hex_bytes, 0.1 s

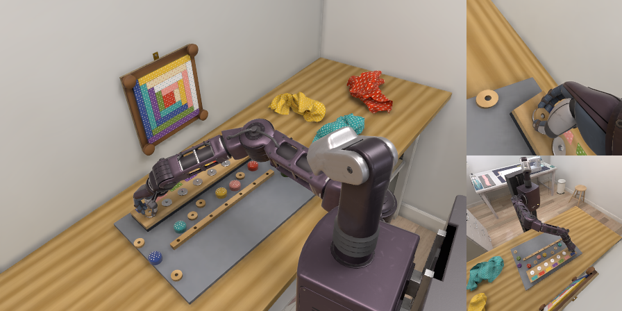R -327 829 782, -1 100 1, -89 -1 45, 21, tips 13 23 104, 20 56 105, 4 59 105, -9 35 47, -18 34 43. Base. Camera 881, -6 63 78, 100 9 0

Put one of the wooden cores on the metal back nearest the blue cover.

7FC8067F57FF80282AB918007D7801801827801800827800800800800800800800800800800
